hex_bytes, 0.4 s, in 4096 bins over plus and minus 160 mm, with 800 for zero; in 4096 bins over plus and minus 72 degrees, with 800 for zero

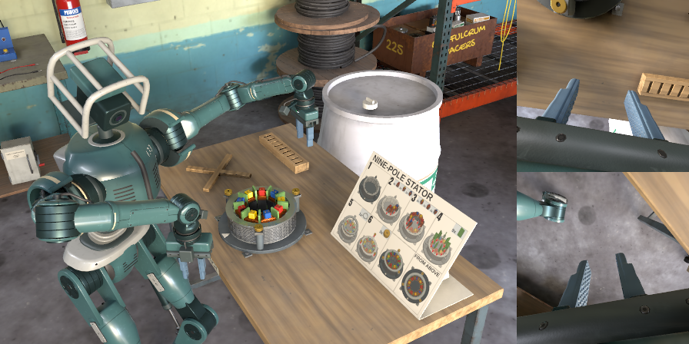R -217 982 1090, 1 100 1, 99 -1 -11, 34. L 111 910 1660, 1 100 -1, -40 1 92, 60. Base. Camera 1130, -3 53 85, 100 5 0

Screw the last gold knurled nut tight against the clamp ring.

800800800800800800B0D7A88698288088067CD748800800800
